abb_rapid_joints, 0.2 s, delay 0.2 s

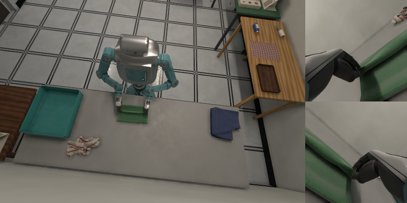R joints 10 28 -43 129 -25 -67 55, 451 -124 854, 44 6 -89, 89 2 45, 2, tips 16 42 122, 21 58 125, 4 58 125. L joints 12 29 -46 129 -28 -70 61, 448 126 853, 44 -6 -89, -90 -5 -44, 2, tips 16 -41 122, 21 -58 125, 4 -60 125. Torso joints 290. Base. Camera 890 155 2195, -39 2 -92, -9 99 6
T_ROB_R: MoveAbsJ [10.4,28.2,-42.9,129.1,-25.1,-66.8,55.1], vmax, fine, tool0;
T_ROB_R: g_MoveTo 1.5;
T_ROB_R: Set_thumb [16.4,41.6,121.9];
T_ROB_R: Set_index [20.9,57.9,124.9];
T_ROB_R: Set_middle [4.4,58.3,124.8];
T_ROB_L: MoveAbsJ [12.1,29.1,-46.0,129.1,-27.5,-70.5,60.9], vmax, fine, tool0;
T_ROB_L: g_MoveTo 2.4;
T_ROB_L: Set_thumb [16.2,-41.4,121.7];
T_ROB_L: Set_index [21.2,-57.7,125.0];
T_ROB_L: Set_middle [4.2,-59.8,124.5];
Set_torso [289.8];
Set_base [0.0,0.0,0.0];

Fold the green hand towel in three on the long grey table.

T_ROB_R: MoveAbsJ [7.7,28.1,-43.8,127.8,-29.6,-64.5,57.0], vmax, fine, tool0;
T_ROB_R: g_MoveTo 0.0;
T_ROB_R: Set_thumb [17.0,49.2,118.8];
T_ROB_R: Set_index [20.2,49.4,121.6];
T_ROB_R: Set_middle [3.9,55.1,122.6];
T_ROB_L: MoveAbsJ [9.6,29.1,-47.0,127.6,-31.7,-68.1,62.9], vmax, fine, tool0;
T_ROB_L: g_MoveTo 0.0;
T_ROB_L: Set_thumb [16.2,-49.0,118.9];
T_ROB_L: Set_index [20.2,-49.3,121.7];
T_ROB_L: Set_middle [4.3,-57.0,123.4];
Set_base [-0.1,0.0,0.0];
